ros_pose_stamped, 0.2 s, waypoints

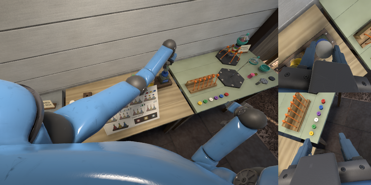R 447 -428 317, 58 -34 -74, -52 -86 -1, 68. L 763 -47 269, 42 -13 -90, -29 -96 0, 43. Base. Camera 96 16 887, 49 12 -86, 24 -97 0
right_pose: {position: {x: 0.4467, y: -0.4284, z: 0.3165}, orientation: {x: 0.899, y: -0.252, z: 0.347, w: 0.090}}
right_gripper: {position: 0.0678}
left_pose: {position: {x: 0.7630, y: -0.0469, z: 0.2686}, orientation: {x: 0.964, y: -0.142, z: 0.223, w: 0.033}}
left_gripper: {position: 0.0426}
base: {forward: 0.0000, left: 0.0000, turn_left: 0.000}

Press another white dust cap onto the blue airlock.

right_pose: {position: {x: 0.4465, y: -0.4284, z: 0.3166}, orientation: {x: 0.899, y: -0.252, z: 0.347, w: 0.090}}
right_gripper: {position: 0.0683}
left_pose: {position: {x: 0.7624, y: -0.0466, z: 0.2412}, orientation: {x: 0.964, y: -0.142, z: 0.223, w: 0.033}}
left_gripper: {position: 0.0325}
base: {forward: 0.0006, left: -0.0002, turn_left: 0.000}
